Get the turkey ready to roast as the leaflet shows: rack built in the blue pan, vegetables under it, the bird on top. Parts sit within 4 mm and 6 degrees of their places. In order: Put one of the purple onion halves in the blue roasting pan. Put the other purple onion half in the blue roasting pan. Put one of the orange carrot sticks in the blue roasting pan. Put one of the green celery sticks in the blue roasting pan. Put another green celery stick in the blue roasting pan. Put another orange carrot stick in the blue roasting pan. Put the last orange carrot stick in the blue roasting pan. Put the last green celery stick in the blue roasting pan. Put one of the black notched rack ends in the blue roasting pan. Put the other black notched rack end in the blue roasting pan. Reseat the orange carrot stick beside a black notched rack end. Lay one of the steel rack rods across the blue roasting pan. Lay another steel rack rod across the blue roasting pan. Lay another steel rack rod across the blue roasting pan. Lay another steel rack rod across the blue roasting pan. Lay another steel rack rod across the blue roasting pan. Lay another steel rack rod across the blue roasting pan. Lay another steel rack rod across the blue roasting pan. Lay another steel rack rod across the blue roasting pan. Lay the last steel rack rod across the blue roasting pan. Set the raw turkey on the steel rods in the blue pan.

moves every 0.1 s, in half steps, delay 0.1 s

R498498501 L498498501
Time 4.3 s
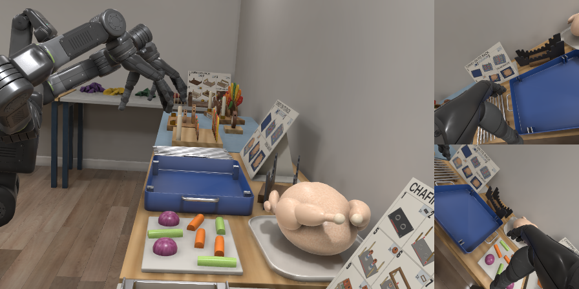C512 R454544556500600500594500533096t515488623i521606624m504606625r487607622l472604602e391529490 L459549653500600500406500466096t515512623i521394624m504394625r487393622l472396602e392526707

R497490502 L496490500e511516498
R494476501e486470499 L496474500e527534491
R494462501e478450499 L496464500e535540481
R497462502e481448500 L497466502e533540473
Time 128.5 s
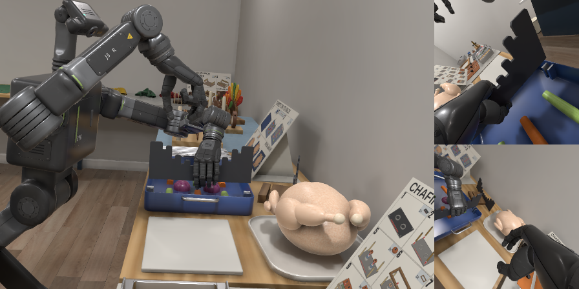C512 R480542520500600501594500535032t515523624i524570625m507570625r490541566l478539559e412541469 L493605593500600492519508598000t515445619i521442626m504456620r488454620l471449609e467577687

L498514501m500497503
L498518501498502501500r500499500
L498520501
L498524501
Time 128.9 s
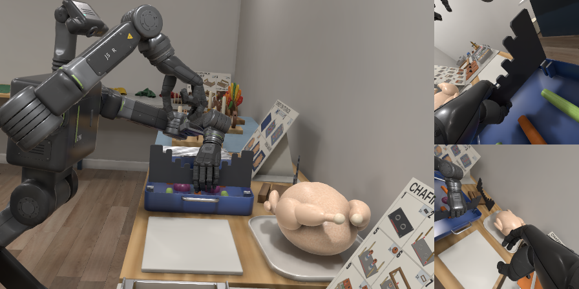C512 R481542520500600501594500535032t515523624i524570625m507570625r490541566l478539559e412541469 L493609593499600492520508598000t515445619i521442626m505456621r488455620l471449609e466579686

L497530502r500501500
L498538504
L499540503
L499540503r500499500
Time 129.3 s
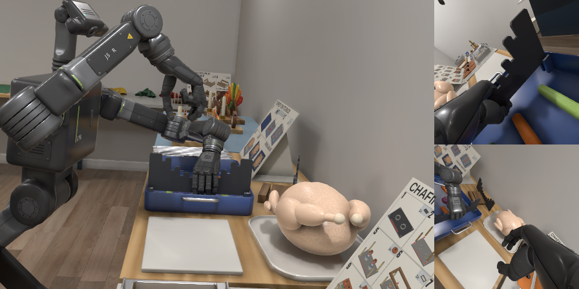C512 R480542520500600501594500535032t515523624i524570625m507570625r490541566l478539559e412541469 L493616593499600492520508598000t516446619i521442626m505456621r488454620l471449609e465582686

L498536504i499520491m500496503
L498544504m501500500l502500500
L498548504r500501500
hold
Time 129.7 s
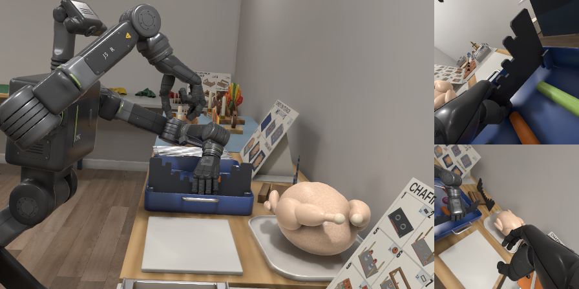C512 R480542520500600501594499535032t515523624i524570625m507570625r490541566l478539559e412541469 L493618592499599489520511597000t516446619i521444625m505456621r488454620l471449609e464584686

L497548507t504480488m500498502l500501499
Lr500499500
hold
Ll500501500
L498546508r500501500
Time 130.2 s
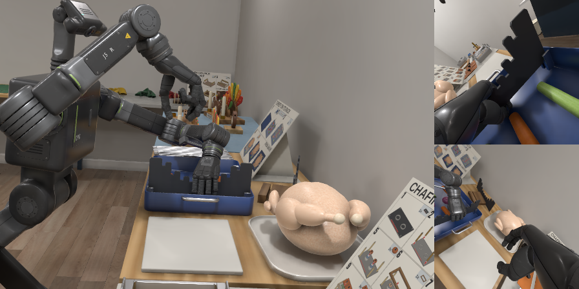C512 R480542520500600501594499535032t515523624i524570625m507570625r490541566l478539559e412541469 L493618592499599488520512597000t514446619i521445624m505459618r488454620l472450609e464585686

L498540508
L497532507
L499518505r500499500
L499502505
L498484504l501500500e509482499
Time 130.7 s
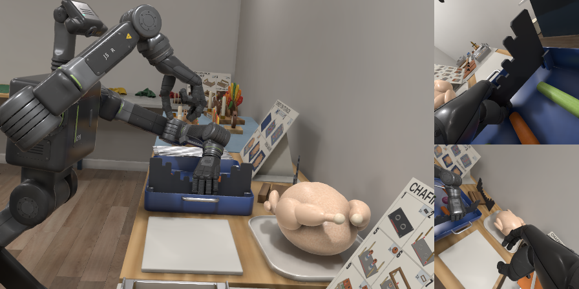C512 R480542520500600501594500535032t515523624i524570625m507570625r490541566l478539559e412541469 L493618592498599490520511597000t514446619i521445625m505459618r488454620l472450609e464585686

L497466502r500501500e511474498
L497450499
L497448499
L497452499r500499500
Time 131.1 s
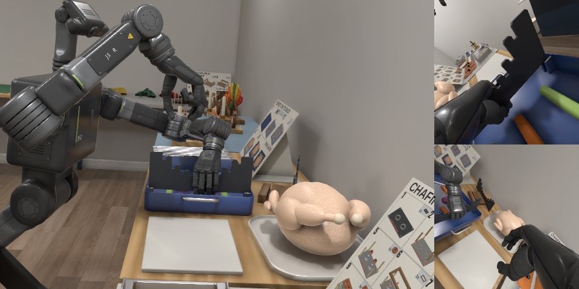C512 R481542520500600501594500535032t515523624i524570625m507570625r490541566l478539559e413541469 L493612592499600491520509598000t514446619i521444625m505459618r488455620l473450609e466581686

L498458501l499500500
L498470501
L498480501r500501500
Ll501500500
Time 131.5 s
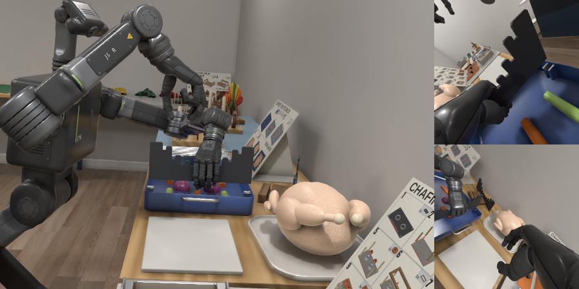C512 R481542520500600501594500535032t515523624i524570625m507570625r490541566l478539559e412541469 L493605592499600492520509598000t514446619i521444625m505459618r488454620l472450609e467577686

hold
Lr500499500
hold
Li499520491
Lr500501500l500501499
Lm500496504
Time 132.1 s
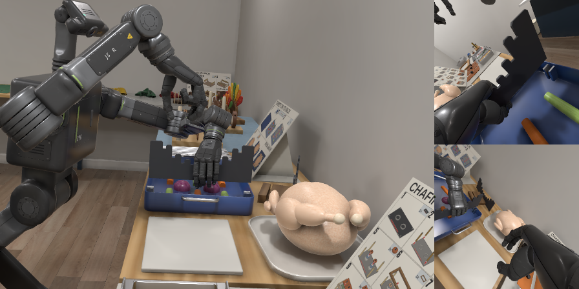C512 R480542520500600501594500535032t515523624i524570625m507570625r490541566l478539559e412541469 L493605592499600492520508598000t514446619i520444625m505459618r488454620l473449609e467577685

Li502521491
Lr500499500
L498496504r500498501
Lm500498502r500499500
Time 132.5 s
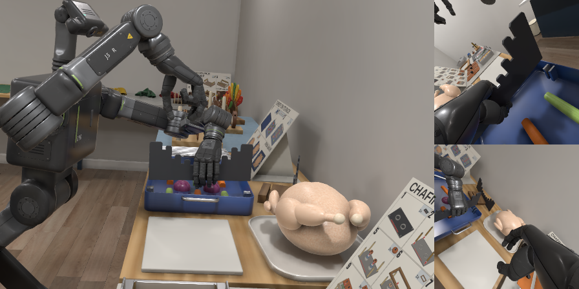C512 R480542520500600501594500535032t515523624i524570625m507570625r490541566l478539559e412541469 L493605592499600492520509598000t515446619i523444625m505459619r488455620l473450608e467577685

Lm500499501r500501499l502502499
hold
L499498503l503502499
L499500503500498500500m500500499
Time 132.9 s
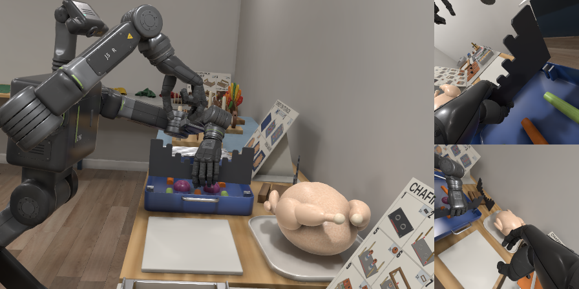C512 R480542520500600501594500535032t515523624i524570625m507570625r490541566l478539559e412541469 L493605592499600492520509598000t516446619i525446625m505458620r488455619l473448609e467577686

L499506503499494498500i494518491
L499510505496492498500i494519491l502502499
L497512507496494498500m500501500
L499510505497494499500i493518491l502502499
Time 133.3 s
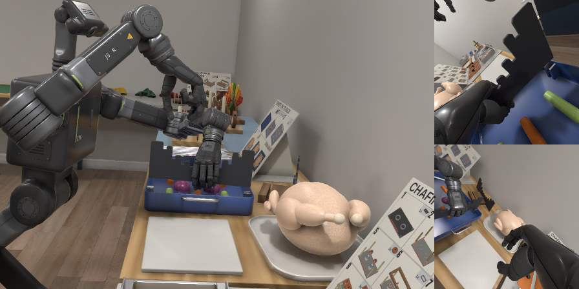C512 R480542520500600501594500535032t515523624i524570625m507570625r490541566l478539559e412541469 L494607592500600490517510598000t517446619i526447625m505458619r488455619l474447609e466578687

L499506503l503502499
L498502501i496518492
L497500502i498518492m500499501l502500499
Ll498498500
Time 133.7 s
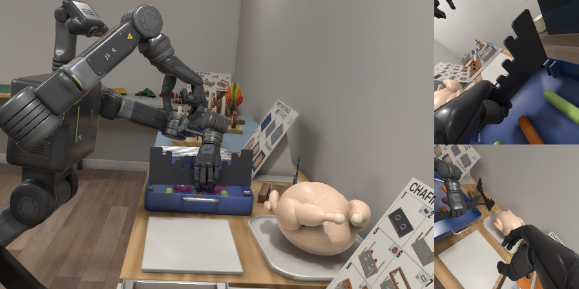C512 R481542520500600501594500535032t515523624i524570625m507570625r490541566l478539559e412541469 L494609593500599490515510598000t513446619i519444625m505460617r488455619l476449608e465580688

Li501518492l497497500
Lm500498503
hold
Li503521491
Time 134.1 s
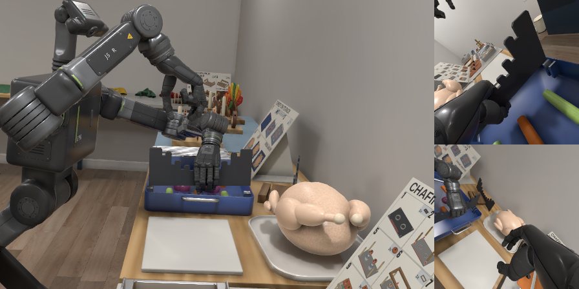C512 R480542520500600501594500535032t515523624i524570625m507570625r490541566l478539559e412541469 L494609593500599490515510598000t513446619i517442626m505460617r488455619l472446608e465580688

L498496501500502500500
hold
L497496502501504502500
L498496504502506503500
L498496504502508503500
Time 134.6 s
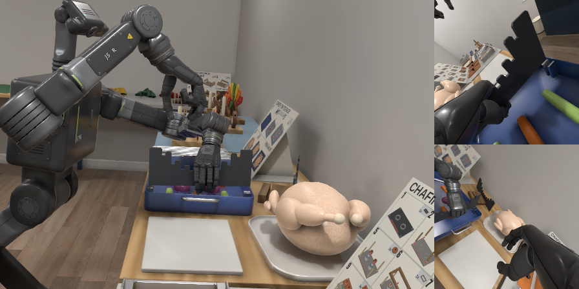C512 R480542520500600501594500535032t515523624i524570625m507570625r490541566l478539559e412541469 L493609593499600491517509598000t513446619i518443626m505460617r488455619l472446608e465580688

L498498504501508502500
L497498502499506503500
Lm500497503
hold
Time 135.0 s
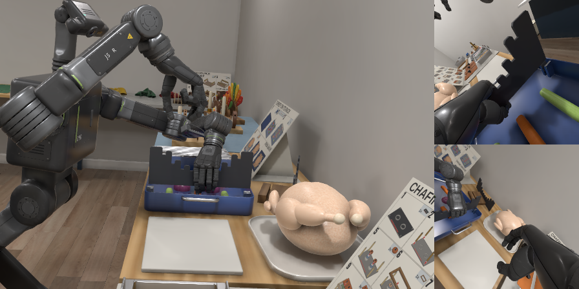C512 R481542520500600501594500535032t515523624i524570625m507570625r490541566l478539559e412541469 L493610593497600491521509597000t513446619i518443626m505460617r488455619l472446608e466580686

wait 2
L498498501
L498502501502502499500
L498506501
L498508501
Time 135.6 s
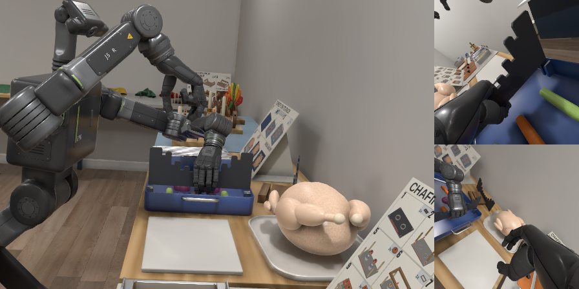C512 R480542520500600501594500535032t515523624i524570625m507570625r490541566l478539559e412541469 L493611593497600492522508597000t513446619i518443626m505460617r488455619l472446608e466580686

L498510504
L498510504
L499508503
L498504501
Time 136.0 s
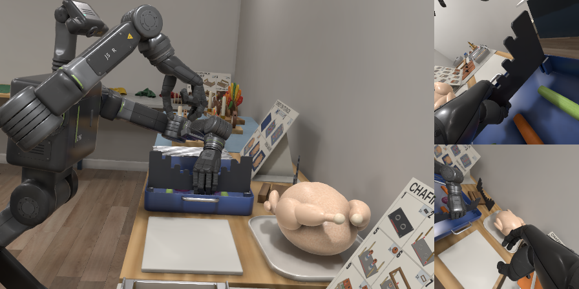C512 R480542520500600501594500535032t515523624i524570625m507570625r490541566l478539559e412541469 L493613593497600492522508597000t513446619i518443626m505460617r488455619l472446608e466581686

L498502501
hold
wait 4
L498494504
hold
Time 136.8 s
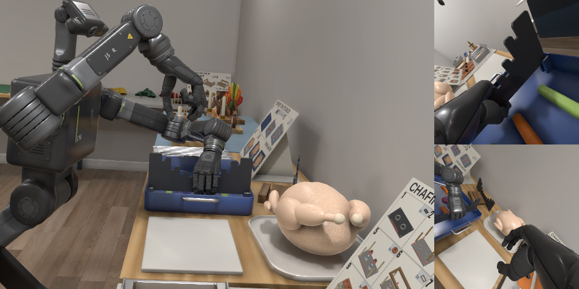C512 R481542520500600501594500535032t515523624i524570625m507570625r490541566l478539559e412541469 L493614593497600492522508597000t513446619i518443626m505460617r488455619l472446608e466582685

hold
L498496504
L497500502499500503500
L497506502
L498510504
L498508504
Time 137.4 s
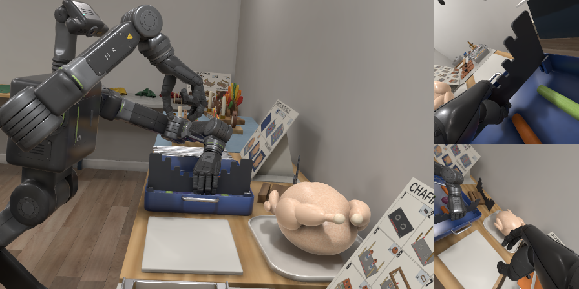C512 R480542520500600501594500535032t515523624i524570625m507570625r490541566l478539559e412541469 L493615593496600492522509597000t513446619i518443626m505460617r488455619l472446608e465582685

L498504504
hold
Lm500496504
L498496504
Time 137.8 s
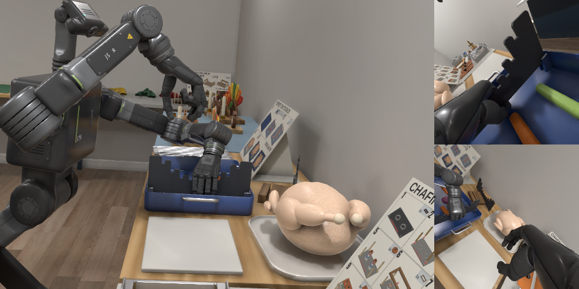C512 R481542520500600501594500535032t515523624i524570625m507570625r490541566l478539559e413541469 L493617593496600492522509597000t513446619i518443626m505460617r488455619l472446608e465583685

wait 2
L498500504t503489495i501511496m500498502
L498502504t500501500i500501500m500501500
L498502501i500499500m500499500r500499500l500499500
Lt500502500i499499500m500498500r500498500l500498500
L499498498t500502500i499498499m500497500r500497500l500497500
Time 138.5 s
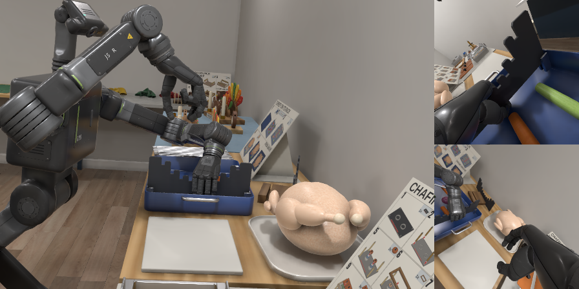C512 R480542520500600501594500535032t515523624i524570625m507570625r490541566l478539559e413541469 L493618593495600492522509597000t513447619i518441626m505460617r488455619l472446608e465584685

L498498497t500503500i499497499m500496501r500496500l500496500
L499498494t501513503i500494500m499489505r500492500l500492501
L499496494t502516504i501497500m498479509r499487502e504494500
Lt503519504m497475510r500490502l500495501
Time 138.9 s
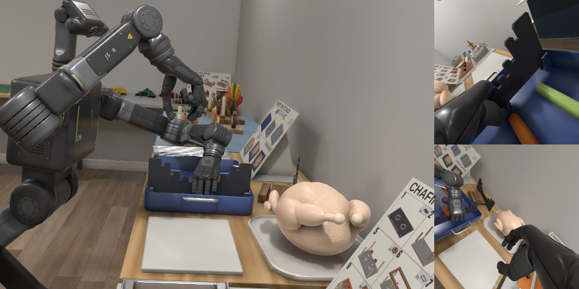C512 R481542520500600501594500535032t515523624i524570625m507570625r490541566l478539559e413541469 L493618592495600492522509597000t514449619i518439625m505459616r488450619l472441608e465584684

Lt502519505i503500500m497480510r500492502l500498500
L497496499500498500500t500510502m499492503
L498498501t500504501m500500501l500499500
Lt499502501m501500500r500499500
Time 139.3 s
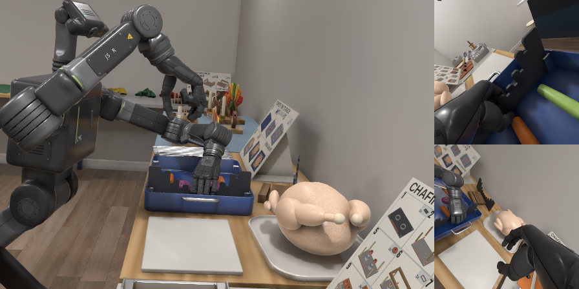C512 R480542520500600501594500535032t515523624i524570625m507570625r490541566l478539559e413541469 L493617591496600492522509597015t516467623i521437625m502437625r488438621l472436609e466583684

Lt499502501
hold
L499496503t498502501
L499486503t497502501m501501500
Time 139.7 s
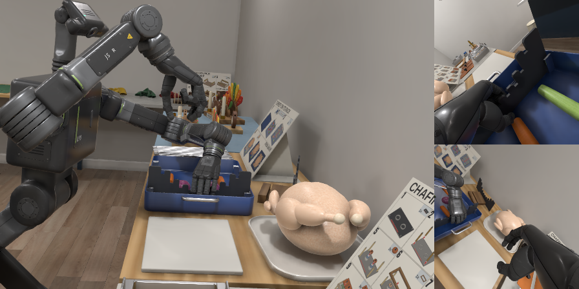C512 R480542520500600501594500535032t515523624i524570625m507570625r490541566l478539559e413541469 L493617591495600492521509597016t516468624i521437625m503437626r488438621l472435609e466583684

L498474501t498506501i500496500m501496500r500496500l500496500
L498464501t500504500
L497464502t501502500
L497470502m500499500
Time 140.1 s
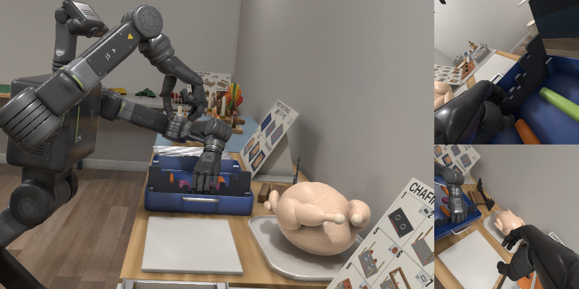C512 R481542520500600501594500535032t515523624i524570625m507570625r490541566l478539559e413541469 L493613591495600492521509597023t514473625i521435625m504435625r488435621l472433609e467581684

L499466503
L499450503
L499430503
L501414502
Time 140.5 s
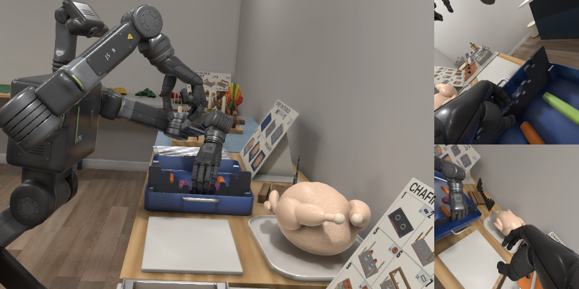C512 R480542520500600501594500535032t515523624i524570625m507570625r490541566l478539559e413541469 L493606591496600492521509597025t515473625i521434625m504433626r488434621l472431609e468578684

L509408506500496500500e513448494
L523412512500486500500e510448501
L542428519500476500500e506456506
L559450528500468500500e502468508
